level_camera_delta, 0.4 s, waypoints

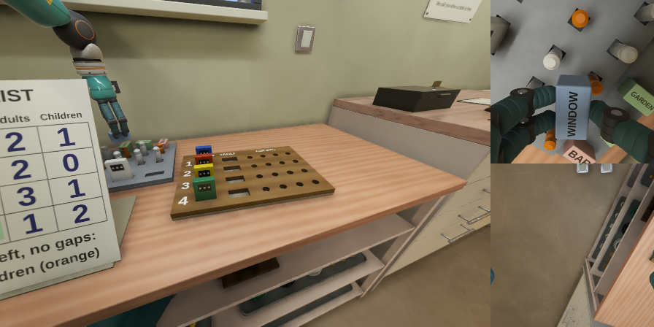R 285 -233 -81, 0 100 0, -70 0 72, 126, tips 0 -75 146, 12 74 147, -12 74 147. L -381 164 469, 0 100 1, -77 0 64, 22, tips 0 20 145, 12 -19 146, -12 -19 146. Base. Head 46 30. Camera 1061, 0 51 86, 100 0 0

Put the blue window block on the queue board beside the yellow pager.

R499500500500500500500 L551500484500563500485t500491497i500507497m500508498 B500500500
